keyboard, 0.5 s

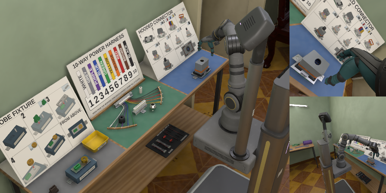R 309 1257 1885, -1 100 0, -77 -1 64, 70, tips 13 -2 104, 18 81 105, 4 80 105. Base. Camera 1372, -1 64 77, 100 2 0

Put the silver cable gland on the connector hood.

> a1 s1 x2 thumb 0 -1 0 index -1 3 0 middle 0 -12 -2 B 0 1 0.0
